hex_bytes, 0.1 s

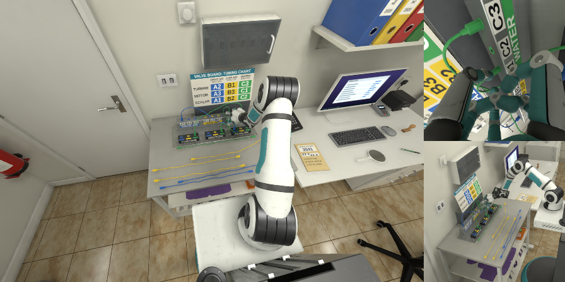R 137 763 798, -34 53 78, -88 12 -47, 27, tips 0 -17 146, 26 -8 108, 16 21 108, -12 17 146, 20 7 93. Base. Camera 1732, 0 81 59, 100 0 0

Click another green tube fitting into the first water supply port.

7EE8BC74F7F1875824D43800800800800800800800800800800800800800800800800800800
